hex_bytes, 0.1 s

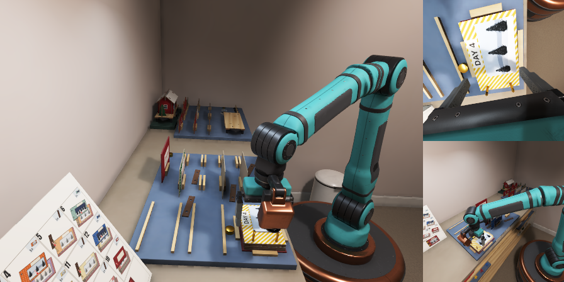R 153 457 566, -1 100 0, 100 1 5, 110. Base. Camera 532, 2 38 92, 100 -5 0

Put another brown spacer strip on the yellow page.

86478F8068007FC71D000800800800
